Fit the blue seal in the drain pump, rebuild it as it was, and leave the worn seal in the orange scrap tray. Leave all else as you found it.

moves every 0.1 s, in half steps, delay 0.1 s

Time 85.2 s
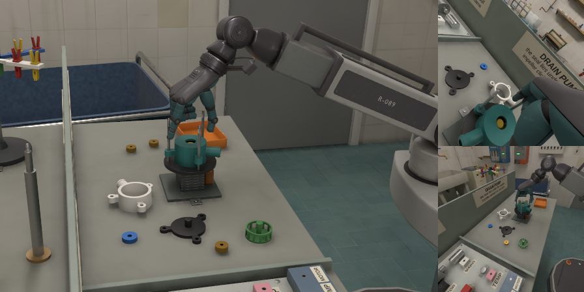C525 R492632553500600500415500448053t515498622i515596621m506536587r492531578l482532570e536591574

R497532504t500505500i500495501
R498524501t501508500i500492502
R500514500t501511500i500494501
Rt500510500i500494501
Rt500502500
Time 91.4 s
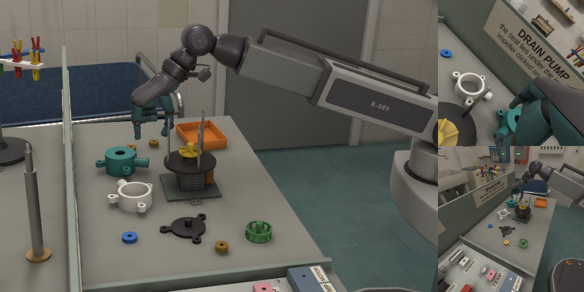C525 R471637561500600500407500463025t515516622i515576623m506536586r491531579l482532571e519595577

R576464468500516500500t500507500
R563474473499514498500t500502500
R542490481499508498500t501503499i501492499m500500499r500500498l501500499
R526506488499504498500t501512496i502482497m500498496r500499496l501499497
R511520494t502522493i503473494l502499496
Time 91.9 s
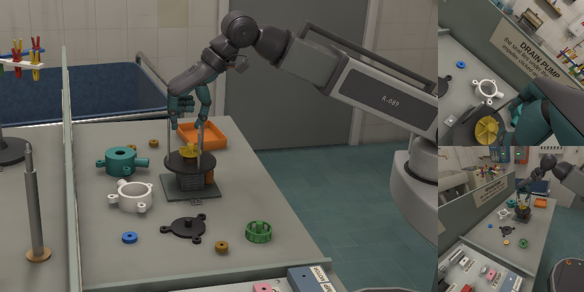C525 R490629554499600500403499476016t515523622i515571623m506536586r491531578l482532570e538589569

R502528499t500498501i499507501m500500502r500500501l500501501
R499522503t499493503i498513503r500501502l500501503
Rt499488504i498517503l500501502
Rm500501501l500500502
hold
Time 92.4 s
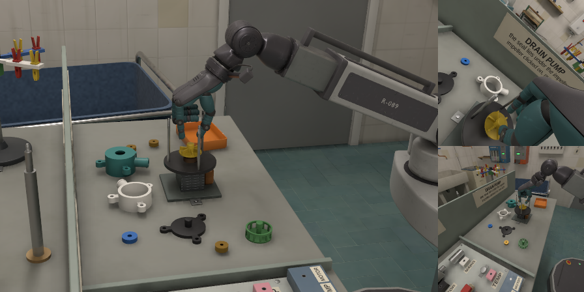C525 R492634553500600500403500476010t515527622i515568623m506536587r491531578l482532570e540593568

R496502502
R496516502
R499530503t500502500i500496499
R500532504t500505500i501493499
R499526503i500494499
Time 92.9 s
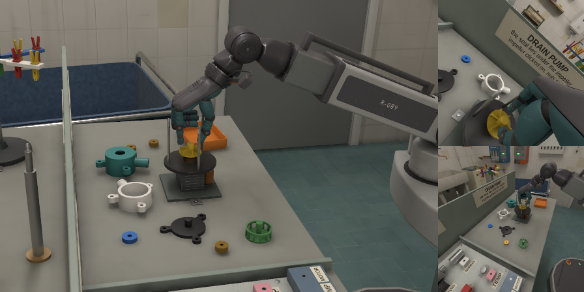C525 R492638553500600500403500476011t515526622i515567623m506536587r491531578l481532571e540595568

R498514501t500504500i500499500
Rt500504500
Rt500504500
Rt500504500
Rt500505500i500499500
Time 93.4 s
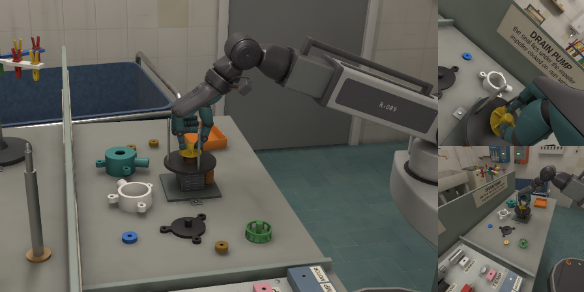C525 R492640553500600500403500476004t515532622i515565622m506536587r491531578l481532571e540598568

hold
Rt499505500
Rt499506500i500498500
Ri500497499
hold
Rt499502499i500498500
Rt502518492i502489497m500499498r500499498l501500499
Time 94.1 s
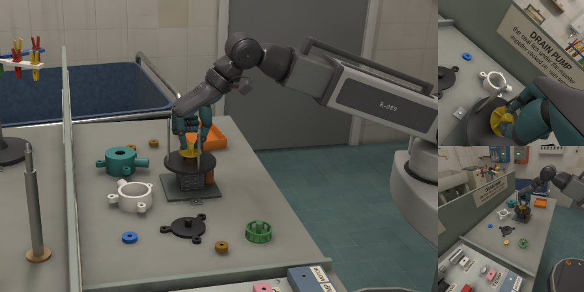C525 R492640553500600500403500476001t515534624i516563622m506536587r491531578l481532571e540598568

Rt504533482i505473490m500498496r500499496l502500497
Rt507544472i508461481m500498496l502499496
R496502502t506542473m500498496r500499496l502499496
Rm500498496r500499496l502499496
Rm500498496r500499496l501499496
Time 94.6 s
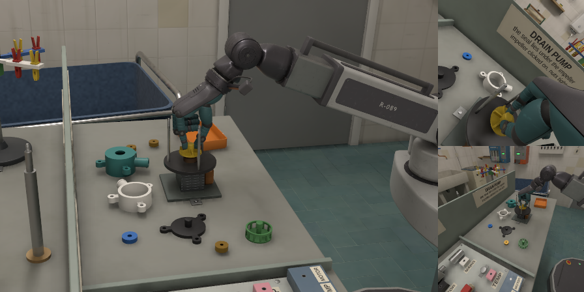C525 R492640553500600500403500476000t516537622i516560622m506534583r491531575l483531567e540598568

Rm500499496r500499496l501499496
Ri508462480m500499496r500499496l501500496
Rm501499496r500499496
R496500500m501499496r500499496l501500498
R496496500m500499496r500499496l500500498
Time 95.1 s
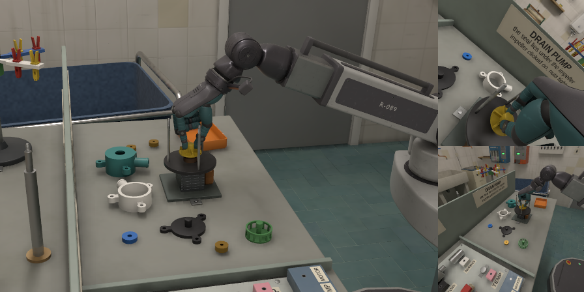C525 R492640553500600500403500476000t516537622i516560622m507532577r492529570l484530560e540598568

R496492500
R498490501i508463481m500500497r500500496l500501499
R498488501
R498484501
R498484501m500501498r500500497l500501500
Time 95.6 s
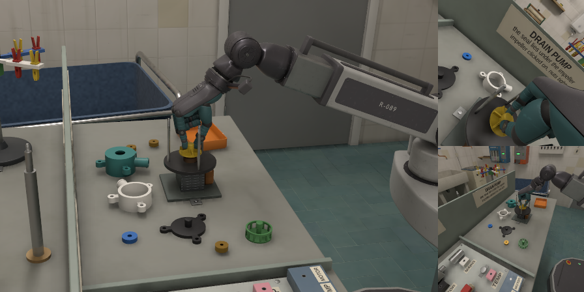C525 R492639553500600500403500476000t516536622i516560622m507532572r492528566l483531557e540598568

hold
R496500502t505535480i506469486m500500498r500500497l500500499
Rt503527486i504477492m500499498r500500497l500500498
Rt502523489i503483494l501500499
R498492501500502500500t502525488i503480493m500500499l501500500
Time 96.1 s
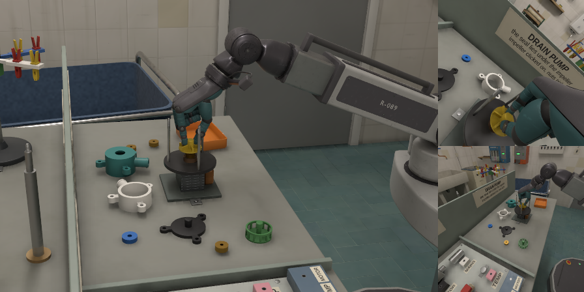C525 R492638553500600500403500476000t515537622i516561622m507532570r492528563l483531555e540596568

R496474502500504500500t503524489l501500501
R493456508500508500500t503519491i503481494
R486440521500514500500t503510497i502490498
R478438539500518500500i501491498
R465448558500518500500t502509497
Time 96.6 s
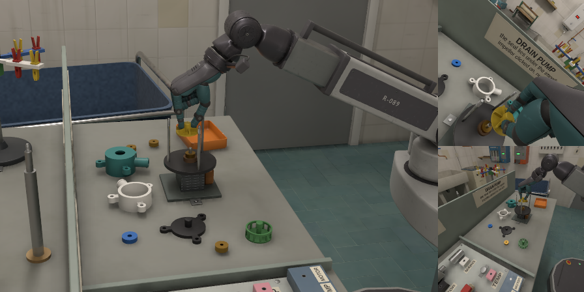C525 R490627556500600500401500484000t515537622i516563622m507532569r492528563l483531555e539589568

R457470571502516499500i501491498r500501500l501500502
R451494581502514499500i501492498
R451522581500510500500t502511496i502490498m500500501
R455548577t502513495i502487497
R461570567500498500500t502515494i502485496
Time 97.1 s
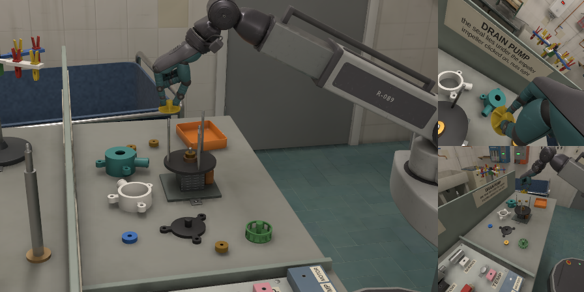C525 R478625576500600500400500496000t515537622i516563622m507532569r493529564l483531556e529583580

R468584554501494502500t502517493i502484495
R475594539501488502500t503519492i503482495
R484598525500482500500t503520491i503481494
R489592517500480500500
R494582510501482502500
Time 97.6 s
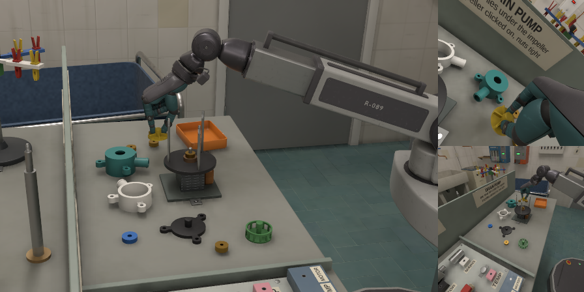C525 R472649587501600500401501486000t515537622i516562622m507532570r493529564l483531556e522602593

R497562506501486502500
R499544503500492500500
R500526500t501510497i501490498r500500499
R500512500500498500500t500499500i500499500r500500501l500501500
Ri500501500r499500500l499500500
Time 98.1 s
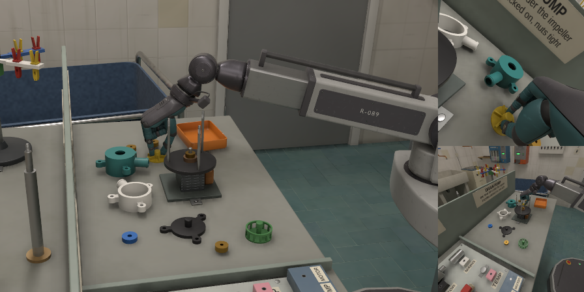C525 R471662588500600500403500477000t515537622i516562622m507532570r493529564l483531556e521615597

R498502501r500500499l500499500
Rt500500499i500501500r500500499l500499500
Rt500499500i500501500l501500500
Rt500495500i499505500m500500501r500500501l501500501
Rt500488500i499510500m500500503r499501507l500500502
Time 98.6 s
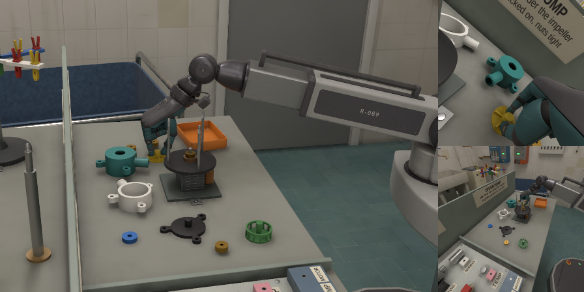C525 R471662588500600500403500476000t515535622i516564622m507532570r493529564l483531556e521616597

R498498501t500487499i499510500m499502511r499501505l499501507
Rt500492500i500505501m499501508l499501511
Rt500499500i500499500m500501508r499502508l500501510
Rm500501506r500501503l500501507
Ri500497500r500501503
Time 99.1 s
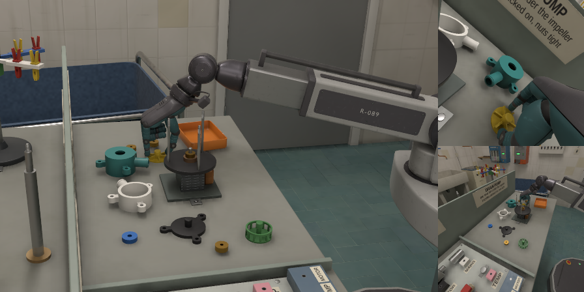C525 R471662588500600500403500476014t515523622i515572623m507533580r491530574l482531566e521615597

R500490500i500499500r500501503l500501502
R500472500m500501503l500501502
R505450493t500499500m500501502
R512428480500498500500m500501502r500500501l501500502
R519414464m500502501
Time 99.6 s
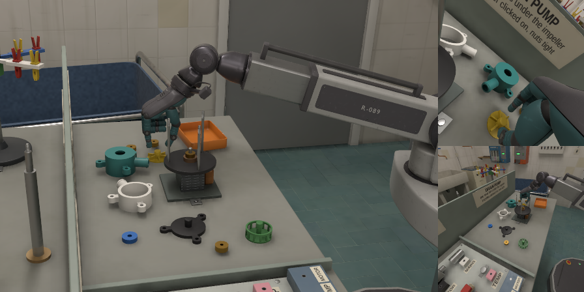C525 R472654587500600500403500476013t515524622i515571623m507535586r491532578l481532570e522611596

R526410452500496500500
R531412444
R534416438499496498500
R539424433499496498500
R541430430499496498500
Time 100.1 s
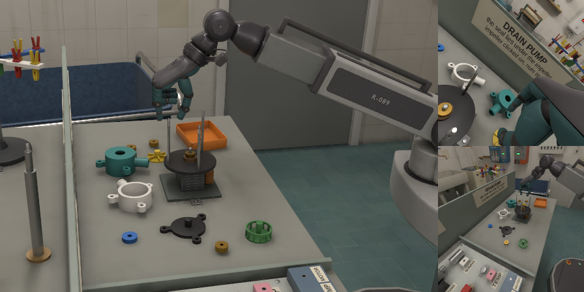C525 R480630572500600501404500473015t515524622i515571623m507537586r492532578l482532571e528591585

R541446430
R537468434499498498500
R530498447
R522528461500496500500
R513554477
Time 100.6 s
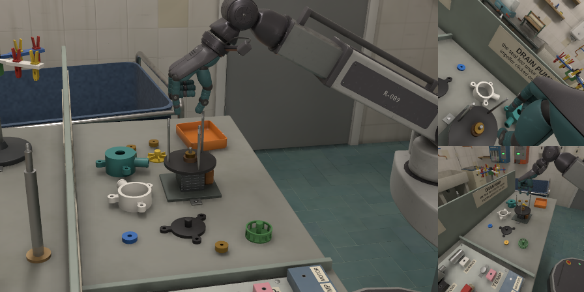C525 R490622555500600501404500471015t515524622i515571623m507537586r492532578l482532571e537582571

R504572491
R499570498497500499500
R498558501
R499538503
hold
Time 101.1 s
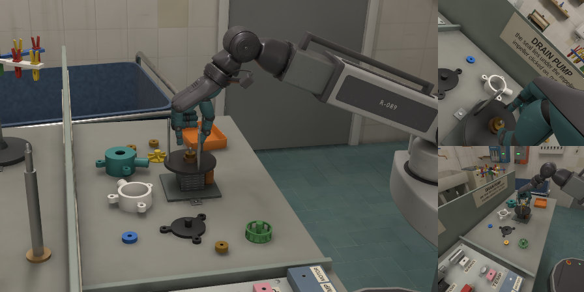C525 R492638553500600500405500470015t515524622i515571623m507537586r492532578l482532571e539596569

R498502501
hold
hold
R499514503
R497526504t500502500
R498526501t500505500i500497500
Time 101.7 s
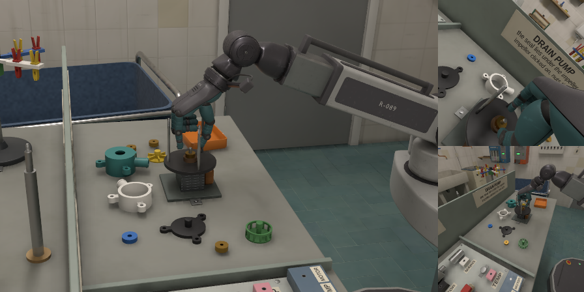C525 R492640553500600500405500470015t515524622i515571623m507537586r492532578l482532571e540598569

R498520501t500509500i500493500
Rt500511500i501490499
R499504503t500502500i500499500
Rt501505498i501496499m500499498r500499497l501500498
Rt501507497i501493499m500498496r500499496l501499496
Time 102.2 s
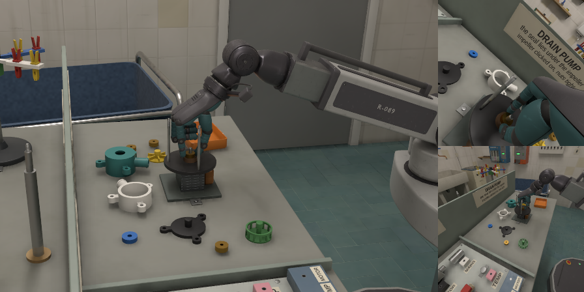C525 R492644553500600500405500470004t515531623i515565623m507537586r492532578l482532571e540602569

Rm500498496l502499496
Rt501507498i501493499m500498496r500499496l502499496
Rt501509497i501492498m500498496r500499496l502500496
Ri501492498m500499496r500499496l501499496
R498500501t500510497m500499496r500499496l501499496
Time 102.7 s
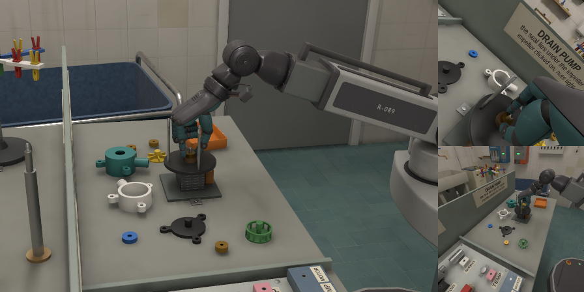C525 R492645553500600500405500470002t515532621i516564622m507534581r492530574l483531565e540602569

R498496501t500509498m500499496r500499496l500499496
R498482501m500499496r500499496
R498464501m500499496r500499496
R498446501m500499496r500499496l501501498
R498436501
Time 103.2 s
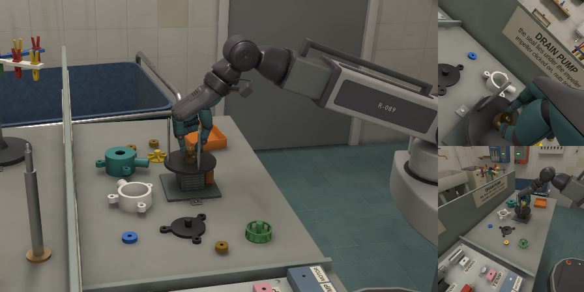C525 R492641553500600500405500470001t515532622i516563622m507533575r492529568l483530559e540599569

R498432501m500500497r500500496
R501430497
R507430487
R515436473i501491498m500500498l500501500
R524458457
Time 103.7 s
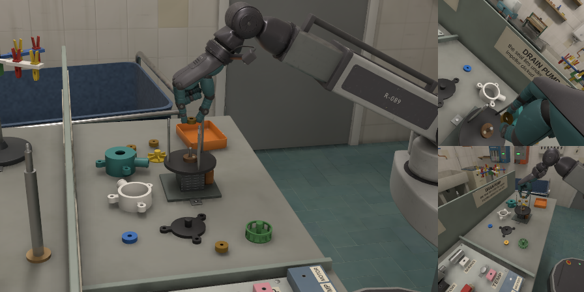C525 R492622551500600500404500470001t515532622i516564622m507532571r492528565l484531557e539583568

R533484443
R539516431
R543540424
R542562427
R539576433
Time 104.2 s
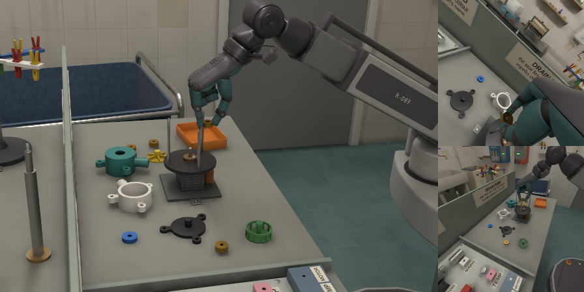C525 R502621535500600500404500470001t515532622i516564622m507532570r492528565l483531556e548582554

R533584443
R527590453
R521596463
R516598471
R510590481
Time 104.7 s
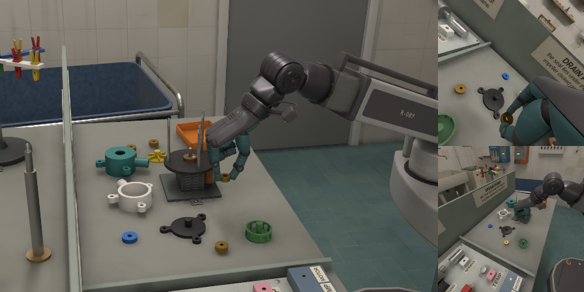C525 R511644520500600500405500470001t515532622i516564622m507532570r492528565l483531556e557602543

R505576493
R502556499
R500536500t500507498i501493499
R498518501t500502500i500498500r500500499
Rt500499500i500500499r500500501
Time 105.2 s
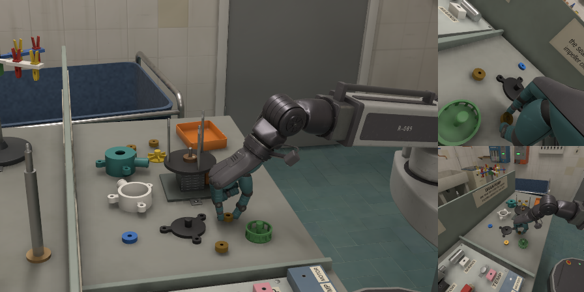C525 R513663517500600500405500470001t515532622i515564622m507532570r492528565l483531556e559617541

Ri500500499r499500500
R498502501t500498500i500501500r500500499
Rt500498500r500500499
R499502503t500496500i500503500
Rt500494500i500503499
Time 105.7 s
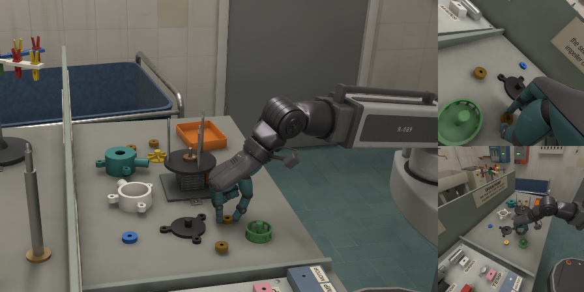C525 R513663517500600500405500470002t515532622i515566623m507532570r492528565l483531557e559618541

R499500503t500493501i500503499
R498498501t500493501i500501499
Rt500494501i500499499
Rt500496501i500498500
Ri500497500
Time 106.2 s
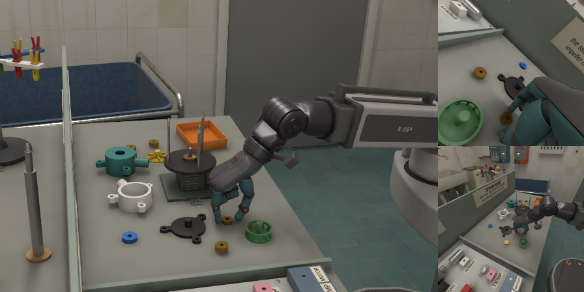C525 R513663517500600500405500470009t515526622i515568622m507532570r492528565l483531557e559618541

R497498504t500494501i500502501m500500503r500500503l500500502
R497482504500498500500t500490500i500506501m500502510r500500505l499500508
R497462504t500493500i500507501m500501508r499502509l499500506
R497440506500494500500t500499499i500505500m500501508l499500506
R492420511500490500500m499502508r499501504
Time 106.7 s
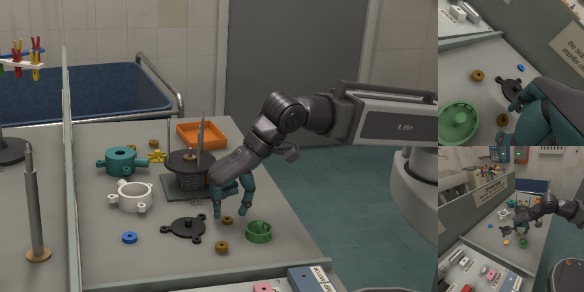C525 R513659517500600500405500469020t515517622i515572623m507533577r492529570l482531562e559614541

R487408523500490500500i500502500r500501504l500501506
R480406534500490500500m499503505r500501504l500501506
R474408544500488500500m500501503
R468414554499488498500m500501502
R460424565499488498500
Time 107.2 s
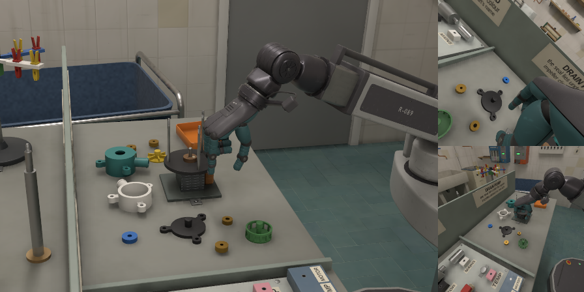C525 R509635524500600500408500460021t515519622i516576623m506536586r492531578l482532569e553595548

R455434572500488500500l500500501
R452450579500488500500
R451470581500488500500
R456494574500490500500
R465516560502492499500
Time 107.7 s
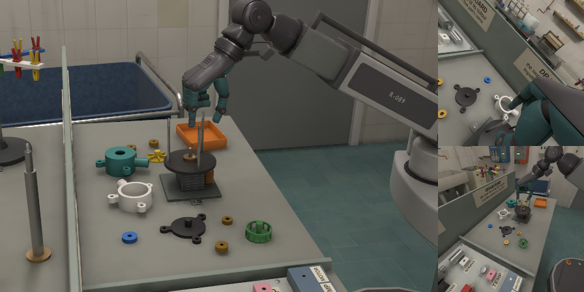C525 R497620543500600500413500450021t515519622i516576623m506536587r491531578l482532570e541581565

R475542541502494499500
R484560525501494502500
R492570511
R497570504
R498560501
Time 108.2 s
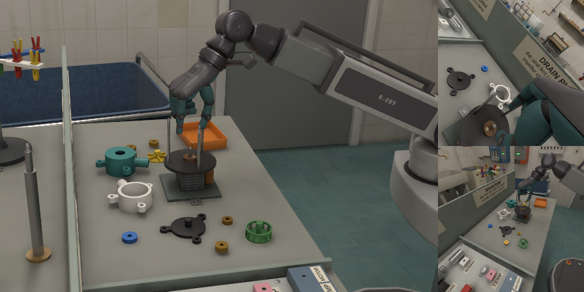C525 R492631553500600500417500445021t515519622i516576623m506536587r491531578l482532570e535591574

R498546501
R498524501
hold
R501500502
hold
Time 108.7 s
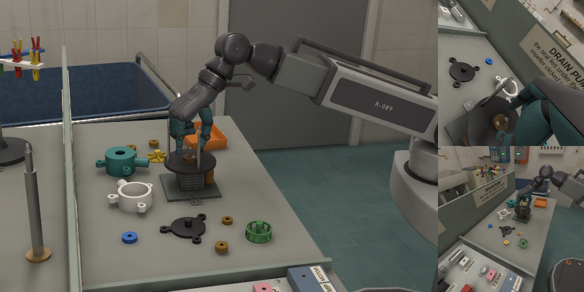C525 R491641553500600500417500445021t515519622i516576623m506536587r491531578l482532570e536599574

R498500501
hold
hold
R498500501
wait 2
R498514501
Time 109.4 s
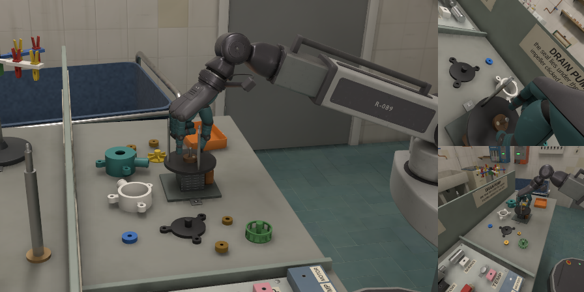C525 R492641553500600500417500445021t515519622i516576623m506536587r491531578l482532570e536599574

R497526499t500501500i500493499
R498526501t500505500i500490499
R498520501t500508500i500492499
R498512501t500510500i500498500
R498504501t500509500
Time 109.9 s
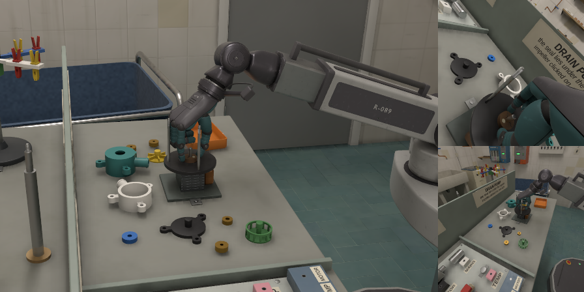C525 R491646552500600500417500445013t515523622i516567622m506536587r491531578l482532570e536603574

Rt500503500
Rt500499500i500499500
Ri500498500
hold
Ri500498500
Ri500497500
hold
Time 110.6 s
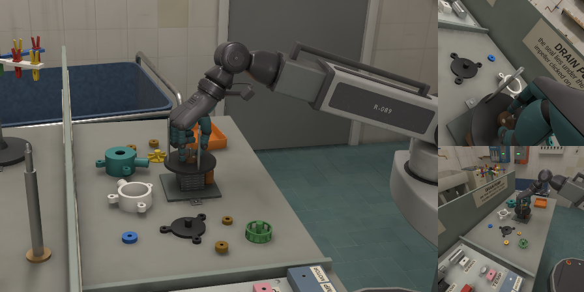C525 R491646552500600500417500445010t515526622i516567623m506536587r491531578l482532570e536603574

Rt500503500r500500499
Rt501508498i501494499m500499497r500499497l501500498
Rt501512497i501490498m500498496r500499496l502499496
Rm500498496r500499496
Ri501490498m500498496r500499496l502499496
Rm500498496r500499496l501499496
Rm500499496r500499496l501499496
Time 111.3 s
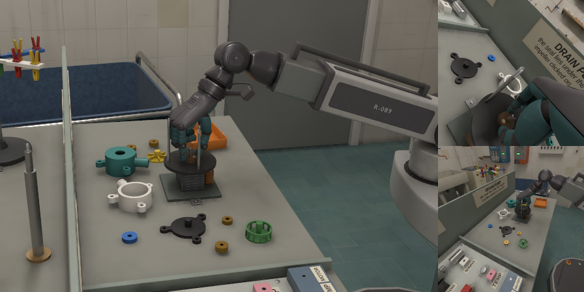C525 R491646552500600500417500445007t515526621i515565623m506534582r492530574l483531565e536603574

Rm501499496r500499496l501499496
R496494502m501499496r500499496l501500497
R498478501m500499496r500499496
R498458501t501511497m500499496r500499496l500500498
R498442501m500499496r500499496l500500498
